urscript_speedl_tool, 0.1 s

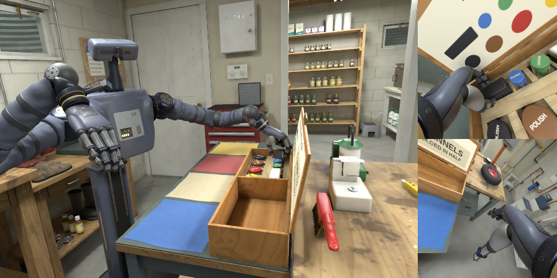R -262 185 590, 0 100 0, 78 0 -62, 96, tips 15 -12 123, 21 106 124, 4 106 125, -13 107 122, -28 104 102. L 284 370 1089, 9 100 -3, -95 10 28, 31, tips 15 -23 124, 24 -69 125, 6 -69 125, -10 -42 56, -22 -41 51. Base. Camera 432, -2 25 97, 100 7 0

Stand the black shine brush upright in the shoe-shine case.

speedl(in_tool([0.000, 0.000, 0.000, 0.00, 0.00, 0.00]), a=5) # right
rq_move(0) # right
set_thumb([0.000, 0.000, 0.000]) # right
set_index([0.000, 0.000, 0.000]) # right
set_middle([0.000, 0.000, 0.000]) # right
set_ring([0.000, 0.000, 0.000]) # right
set_little([0.000, 0.000, 0.000]) # right
speedl(in_tool([-0.006, 0.011, -0.003, 0.00, 0.00, 0.00]), a=5) # left
rq_move(211) # left
set_thumb([-0.015, 0.083, 0.021]) # left
set_index([-0.001, -0.036, 0.008]) # left
set_middle([0.004, -0.043, 0.018]) # left
set_ring([0.000, 0.000, 0.000]) # left
set_little([0.000, 0.000, 0.000]) # left
set_base([0.000, 0.000, 0.00])
